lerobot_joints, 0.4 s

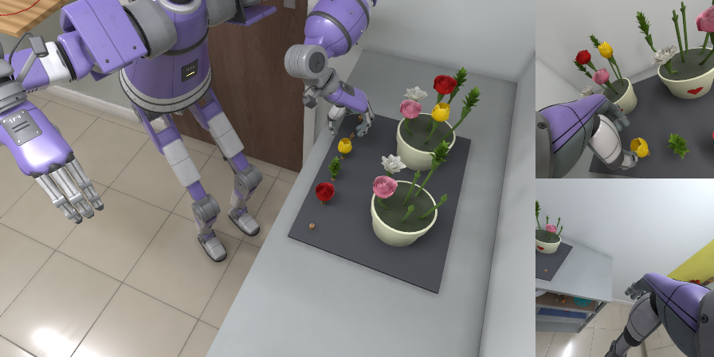R joints 64 98 3 115 -82 89 -155, 390 -392 1196, 0 0 -100, 100 0 0, 96, tips 15 -12 123, 21 106 124, 4 106 125, -13 107 122. L joints 136 38 -114 124 -111 98 -46, 469 167 965, 0 0 -100, -64 -77 0, 45, tips 15 -17 124, 24 -77 125, 6 -77 125, -10 -41 66. Torso joints 412. Base. Camera 863 -381 1666, -48 36 -80, 65 76 -5
{"right_j1.pos": 64.2, "right_j2.pos": 97.6, "right_j3.pos": 3.3, "right_j4.pos": 114.5, "right_j5.pos": -82.0, "right_j6.pos": 89.4, "right_j7.pos": -155.3, "right_grip.pos": 100, "right_thumb_x.pos": 15.0, "right_thumb_y.pos": -12.0, "right_thumb_z.pos": 123.1, "right_index_x.pos": 21.1, "right_index_y.pos": 105.6, "right_index_z.pos": 124.2, "right_middle_x.pos": 4.0, "right_middle_y.pos": 106.3, "right_middle_z.pos": 125.3, "right_ring_x.pos": -12.5, "right_ring_y.pos": 106.7, "right_ring_z.pos": 121.6, "left_j1.pos": 136.2, "left_j2.pos": 37.9, "left_j3.pos": -114.0, "left_j4.pos": 123.5, "left_j5.pos": -111.2, "left_j6.pos": 97.7, "left_j7.pos": -45.8, "left_grip.pos": 47, "left_thumb_x.pos": 15.2, "left_thumb_y.pos": -16.7, "left_thumb_z.pos": 124.1, "left_index_x.pos": 24.0, "left_index_y.pos": -77.0, "left_index_z.pos": 125.3, "left_middle_x.pos": 5.9, "left_middle_y.pos": -77.0, "left_middle_z.pos": 125.3, "left_ring_x.pos": -10.0, "left_ring_y.pos": -40.7, "left_ring_z.pos": 65.9, "t1.pos": 412.1, "forward.pos": 0.0, "left.pos": 0.0, "turn_left.pos": 0.0}

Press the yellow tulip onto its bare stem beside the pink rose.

{"right_j1.pos": 64.1, "right_j2.pos": 97.6, "right_j3.pos": 3.3, "right_j4.pos": 114.5, "right_j5.pos": -82.0, "right_j6.pos": 89.3, "right_j7.pos": -155.3, "right_grip.pos": 100, "right_thumb_x.pos": 14.9, "right_thumb_y.pos": -12.0, "right_thumb_z.pos": 123.1, "right_index_x.pos": 21.1, "right_index_y.pos": 105.6, "right_index_z.pos": 124.3, "right_middle_x.pos": 3.9, "right_middle_y.pos": 106.3, "right_middle_z.pos": 125.3, "right_ring_x.pos": -12.6, "right_ring_y.pos": 106.7, "right_ring_z.pos": 121.6, "left_j1.pos": 133.9, "left_j2.pos": 37.4, "left_j3.pos": -115.2, "left_j4.pos": 123.0, "left_j5.pos": -113.7, "left_j6.pos": 96.7, "left_j7.pos": -44.6, "left_grip.pos": 47, "left_thumb_x.pos": 15.2, "left_thumb_y.pos": -16.6, "left_thumb_z.pos": 124.1, "left_index_x.pos": 23.9, "left_index_y.pos": -77.1, "left_index_z.pos": 125.2, "left_middle_x.pos": 5.9, "left_middle_y.pos": -77.1, "left_middle_z.pos": 125.2, "left_ring_x.pos": -10.0, "left_ring_y.pos": -40.7, "left_ring_z.pos": 66.0, "t1.pos": 412.1, "forward.pos": -0.1, "left.pos": 0.1, "turn_left.pos": 0.0}
